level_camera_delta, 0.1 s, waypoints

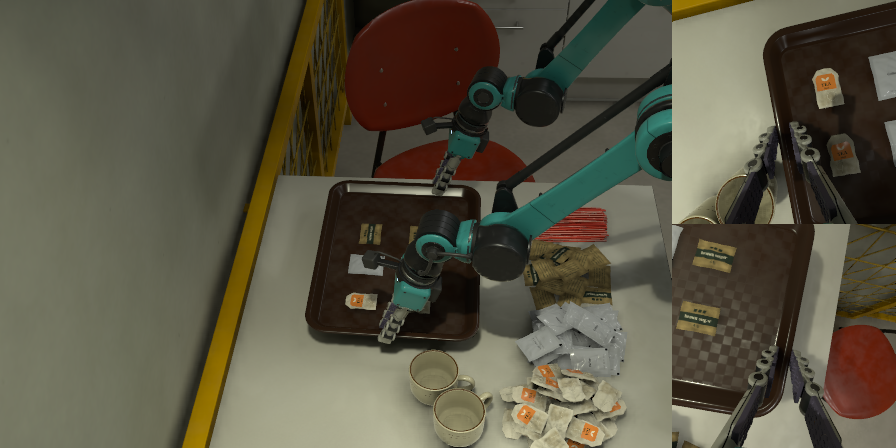R 133 1207 1335, -33 94 3, 13 1 99, 18. L 7 1208 956, -33 94 5, 12 -1 99, 19. Camera 1285, -5 70 71, 100 7 0

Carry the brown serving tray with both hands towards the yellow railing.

R491488504501499501482 L491488506499500501482
